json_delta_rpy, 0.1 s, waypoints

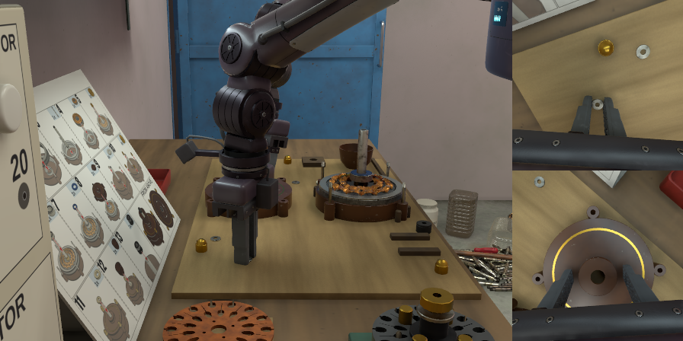R 570 -19 893, 18 18 -97, 70 -71 0, 68. L 571 216 862, 0 0 -100, -39 -92 0, 15. Base. Camera 552 954 1214, 0 -96 -29, -100 0 0

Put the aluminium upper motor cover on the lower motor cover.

{"right": {"position": {"x": 0.0, "y": 0.0, "z": 1.2}, "rotation": {"roll": 0.2, "pitch": -0.3, "yaw": 0.0}, "grip": 0.35}, "left": {"position": {"x": -0.8, "y": -0.6, "z": -1.1}, "rotation": {"roll": 0.2, "pitch": -0.2, "yaw": 0.0}, "grip": 0.08}, "base": {"forward": 0.2, "left": -0.2, "turn_left": 0.0}}
